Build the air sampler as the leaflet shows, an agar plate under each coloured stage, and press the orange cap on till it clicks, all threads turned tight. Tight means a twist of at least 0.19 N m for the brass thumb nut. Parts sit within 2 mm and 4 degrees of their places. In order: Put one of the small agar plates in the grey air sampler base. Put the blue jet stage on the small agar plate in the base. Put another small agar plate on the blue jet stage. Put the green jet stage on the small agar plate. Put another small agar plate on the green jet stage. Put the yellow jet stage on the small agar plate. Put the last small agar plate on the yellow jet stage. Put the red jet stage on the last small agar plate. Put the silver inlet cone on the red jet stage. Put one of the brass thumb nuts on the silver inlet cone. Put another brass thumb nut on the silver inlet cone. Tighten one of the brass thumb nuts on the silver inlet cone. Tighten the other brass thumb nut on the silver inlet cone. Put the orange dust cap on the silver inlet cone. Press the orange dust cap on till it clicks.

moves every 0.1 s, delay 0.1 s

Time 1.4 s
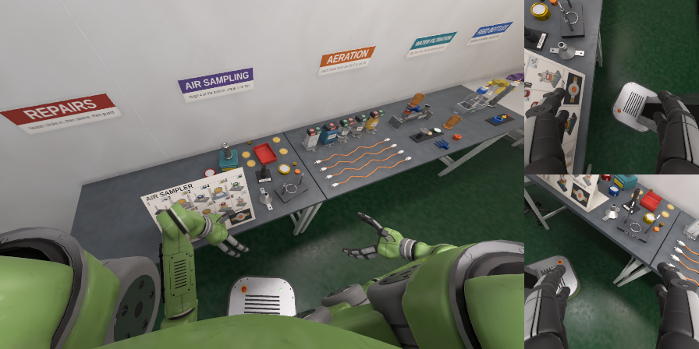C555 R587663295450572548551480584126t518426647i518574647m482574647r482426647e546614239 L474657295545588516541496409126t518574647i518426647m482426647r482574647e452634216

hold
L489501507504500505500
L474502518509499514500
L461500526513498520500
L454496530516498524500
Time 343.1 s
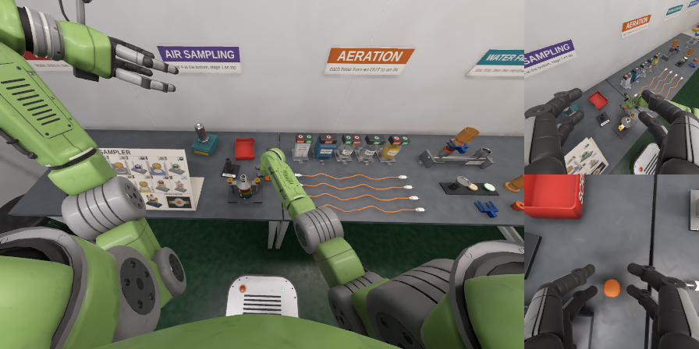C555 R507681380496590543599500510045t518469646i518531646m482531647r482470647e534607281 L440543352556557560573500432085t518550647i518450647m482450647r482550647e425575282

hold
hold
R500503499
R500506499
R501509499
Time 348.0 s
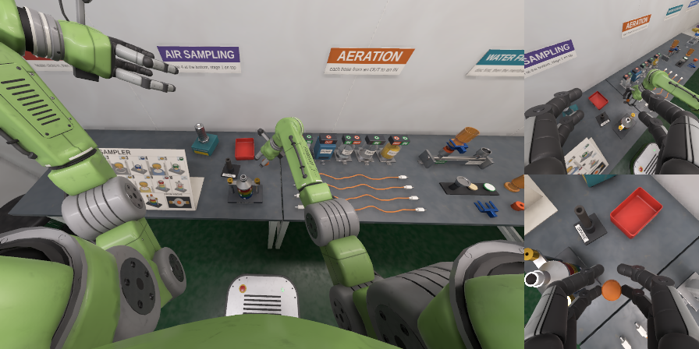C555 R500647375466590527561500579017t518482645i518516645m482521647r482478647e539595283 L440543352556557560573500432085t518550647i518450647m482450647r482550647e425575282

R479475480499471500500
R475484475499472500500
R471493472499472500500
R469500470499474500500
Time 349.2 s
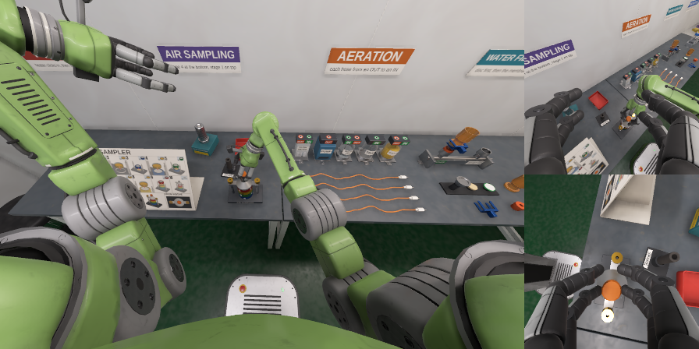C555 R476644352457590492482500598017t518482645i518516645m482521647r482478647e531591285 L441543352556557560573500432085t518550647i518450647m482450647r482550647e425575282

hold
hold
hold
hold
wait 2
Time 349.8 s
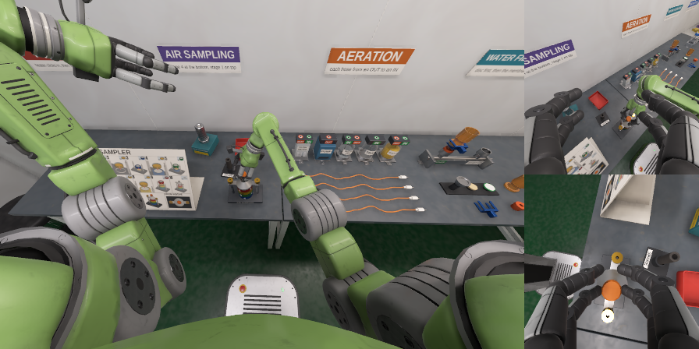C555 R476644352457590492482500598017t518482645i518516645m482521647r482478647e531591285 L440543352556557560573500432085t518550647i518450647m482450647r482550647e425575282

hold
hold
hold
R501499499
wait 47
R501502498
R502505498
R502506499
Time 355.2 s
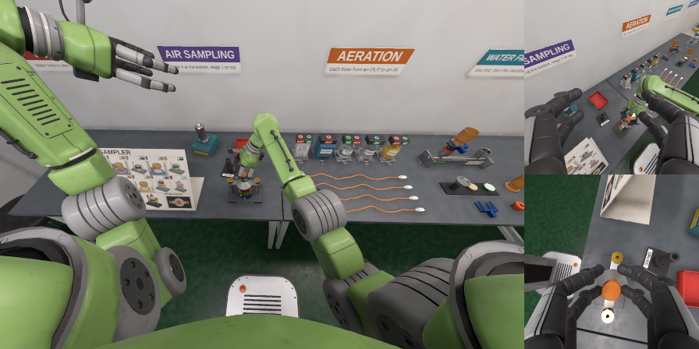C555 R476645352457590492482500598017t518482645i518516645m482521647r482478647e531591285 L440543352556557560573500432085t518550647i518450647m482450647r482550647e425575282

R501505499
R501505499
R501504498
hold
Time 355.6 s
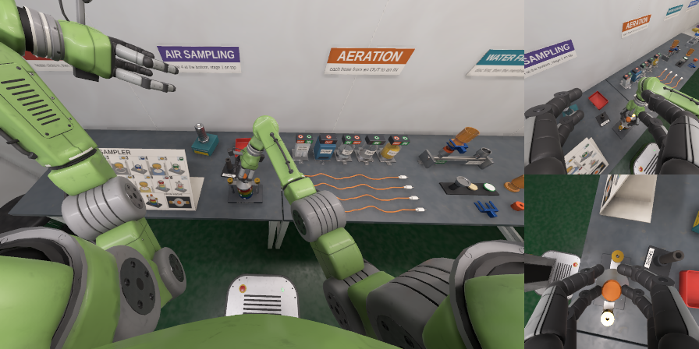C555 R476647352457590492482500598017t518482645i518516645m482521647r482478647e531593285 L440543352556557560573500432085t518550647i518450647m482450647r482550647e425575282

hold
hold
hold
hold
hold
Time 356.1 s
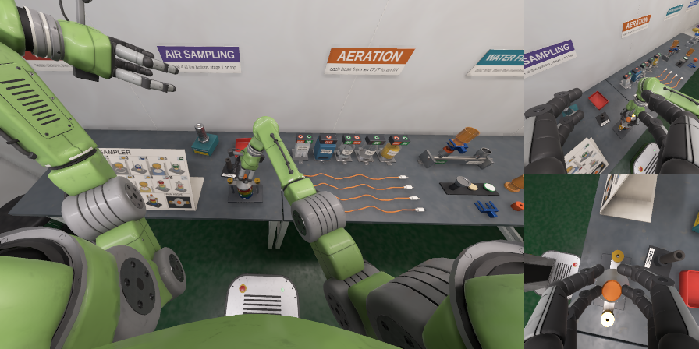C555 R476647352457590492482500598017t518482645i518516645m482521647r482479647e531593285 L440543351556557560573500432085t518550647i518450647m482450647r482550647e425575282

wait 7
R501499499500499500500t500498501i500502501m500495499r500504499
Rt500493501i500508501m500502499r500498499
Rt500489501i500513502m500508500r500493500
Rt500490501i500512502m500509500r500492500e501504500
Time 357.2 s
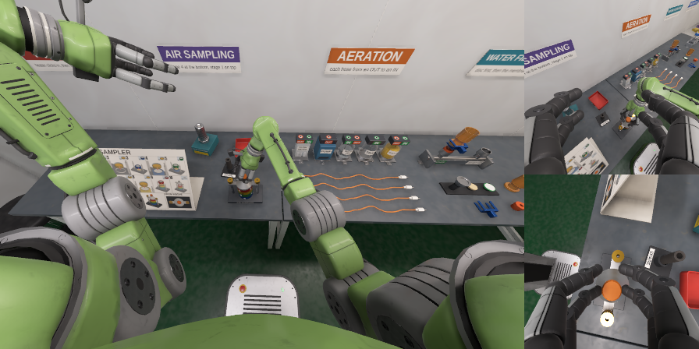C555 R476647352457590491481500598025t518478646i518520645m482522647r482477646e531593285 L440543351556557560573500432085t518550647i518450647m482450647r482550647e425575282

Ri500508501r500493500
Rr500496500
Rm500501500
R501496499
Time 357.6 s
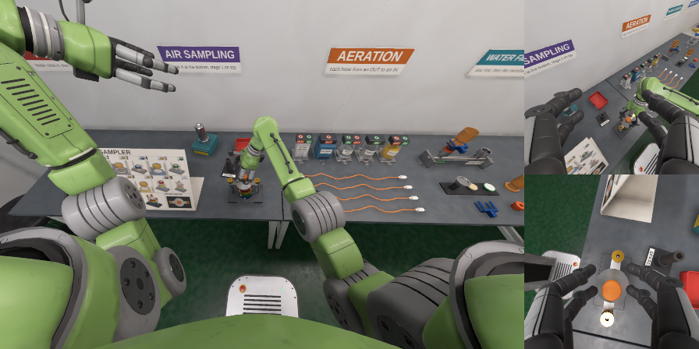C555 R476647352457590492481500598043t518471647i518529647m482530647r482470646e531593285 L440543352556557560573500432085t518550647i518450647m482450647r482550647e425575282

R501491498t500503500i500497500m500496500r500503500
R501488498t500509500i500491500m500491500r500508500
R501489499t500513500i500488500m500487500r500512500
R501492499t500513500i500488500m500487500r500512500
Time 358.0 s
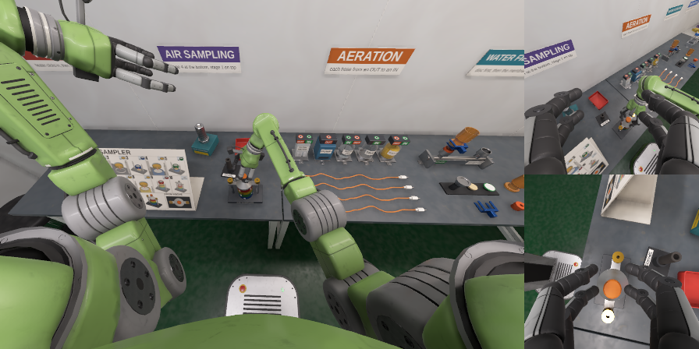C555 R476644352457590492481500598033t518476647i518525647m482525647r482474647e531592285 L440543352556557560573500432085t518550647i518450647m482450647r482550647e425575282

Ri500488500m500488500r500512500
Rt500506500i500494500m500494500r500505500
Ri500495500m500495500r500505500
Rt500504499i500496498m500495498r500504499
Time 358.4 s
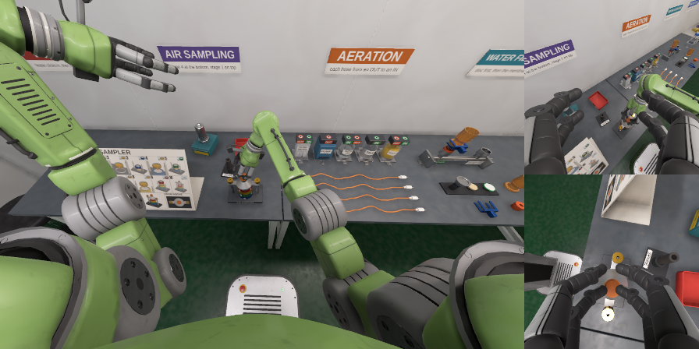C555 R476643352457590492481500598010t518487647i518513647m482513647r482486647e531591285 L440543352556557560573500432085t518550647i518450647m482450647r482550647e425575282

Rt500507497i500490496m500489496r500510497
Rt500501500i500499500m500500499r500502500
Rt500498501m500503501
R501500499m500505502
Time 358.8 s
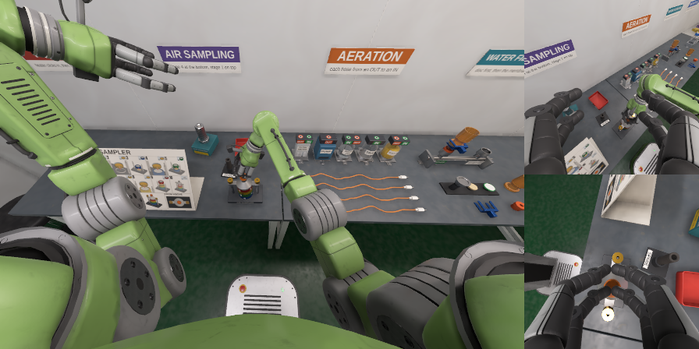C555 R476643352457590492481500598001t518491646i518508645m482507645r482491646e531591285 L440543352556557560573500432085t518550647i518450647m482450647r482550647e425575282

R501501499
R501502499
R501503499
R501503499
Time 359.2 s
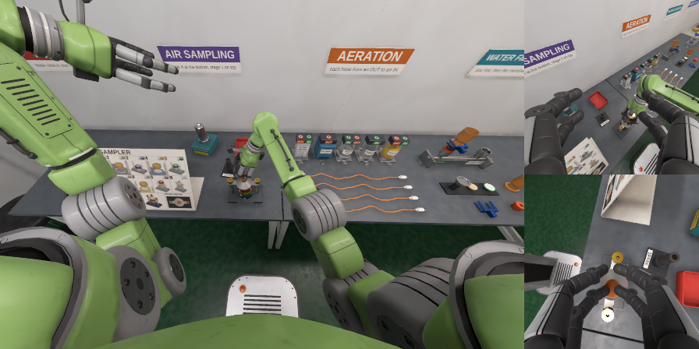C555 R476643352457590492481500598006t518489647i518511647m482511647r482489646e531591285 L440543352556557560573500432085t518550647i518450647m482450647r482550647e425575282

R501504498
R502506498
R502508498
R501510499
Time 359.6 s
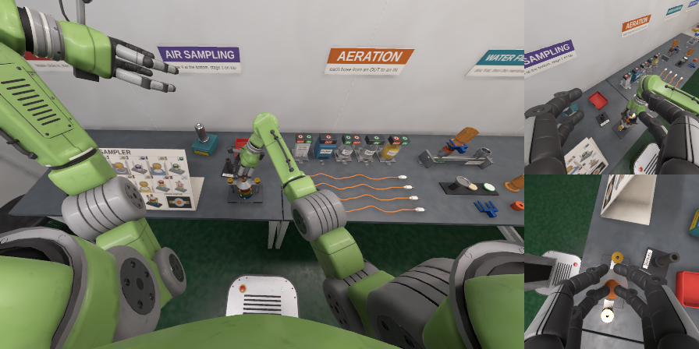C555 R476644352457590492481499598006t518489647i518511647m482511646r482489646e531592285 L440543352556557560573500432085t518550647i518450647m482450647r482550647e425575283

R501512499r500499501
R502513498
R502514498
R502515498r500500502
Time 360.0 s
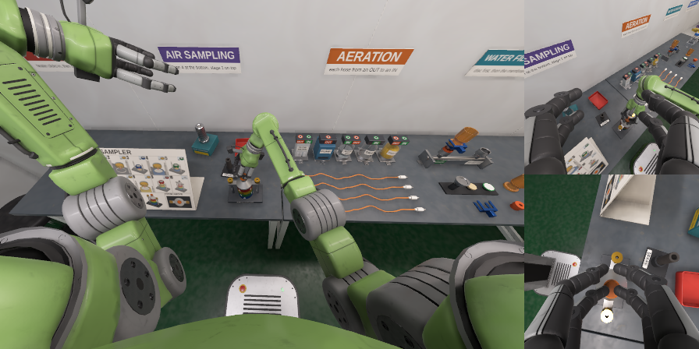C555 R476644353457590493481499598006t518489647i518511647m482511646r482489646e531592286 L440543352556557560573500432085t518550647i518450647m482450647r482550647e425575284

R502515498499500500500m500502502
R502516498
hold
hold
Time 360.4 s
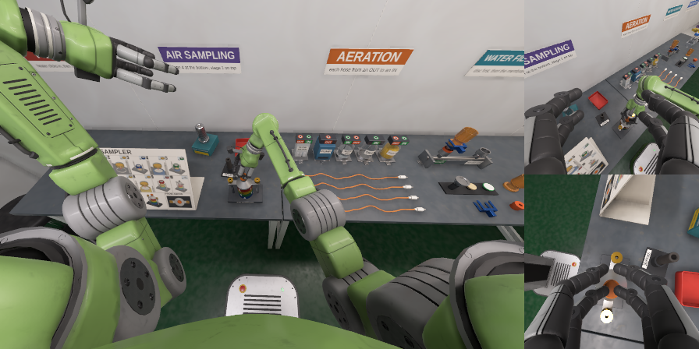C555 R475644354457590493481498598006t518489647i518511647m482510646r482489646e531592287 L440543352556557560573500432085t518550647i518450647m482450647r482550647e425575284

Rr500500503
Rm500503502
hold
R502516498m500503502
R502510498
R502502499r500499503
R501489499m500502502
R502474499t500498500i500503500m500504502r500495502
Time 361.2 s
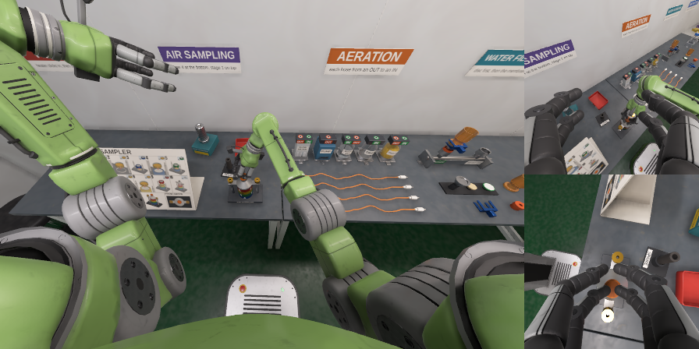C555 R476644353458590492481500598006t518489647i518511647m482512647r482491647e531592286 L440543352556557560573500432085t518550647i518450647m482450647r482550647e425575283

R505458499500500501500t500493500i500508500m500507499r500491499
R510451498t500487500i500513500m500511498r500487498
R517454500t500484500i500517500m500515498r500484498
R523463503499500500500t500482500i500519500m500518499r500482499
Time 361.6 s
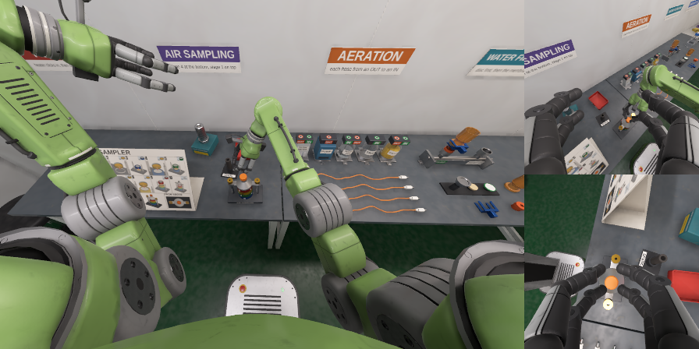C555 R478629352457590492481500598018t518482647i518517646m482518647r482483648e532584285 L440543351556557560573500432085t518550647i518450647m482450647r482550647e425575282

R528475505t500482500i500519500m500519500r500481500
R530485506t500482500i500519500m500519500r500481500
R525493504t500482500i500519500m500519500r500481500
R518496502499500500500t500484500i500517500m500517500r500483500
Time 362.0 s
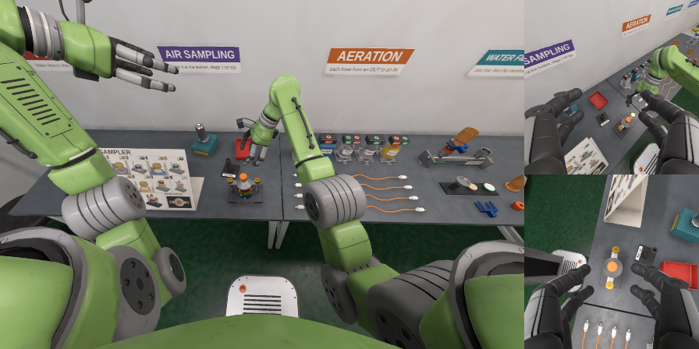C555 R489617354457590491481501598062t518460647i518539647m482539647r482461647e536577287 L440543352556557560573500432085t518550647i518450647m482450647r482550647e425575282

R510499500
Rt500495499r500494499
hold
hold
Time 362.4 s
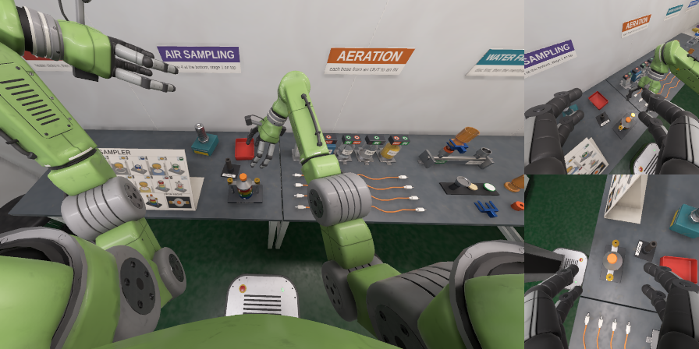C555 R493616355457590491481501598094t518445647i518555647m482555647r482445647e537577287 L440543351556557560573500432085t518550647i518450647m482450647r482550647e425575282

hold
hold
hold
R501499498
